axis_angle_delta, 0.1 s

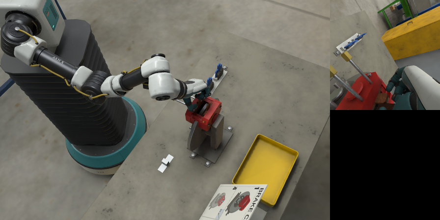R 673 -327 1034, 35 -20 -91, 48 87 0, 18, tips 17 24 106, 17 70 108, 7 44 74, -10 41 66, -21 39 60. Base. Camera 713 -902 1950, -15 51 -85, 99 9 -13

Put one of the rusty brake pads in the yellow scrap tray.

position: 0.1 -0.1 -0.7; gripper: 1.8; thumb: 0.0 -0.1 0.0; middle: 0.0 0.0 0.0; ring: 0.0 0.0 -0.1; little: 0.0 0.0 -0.1
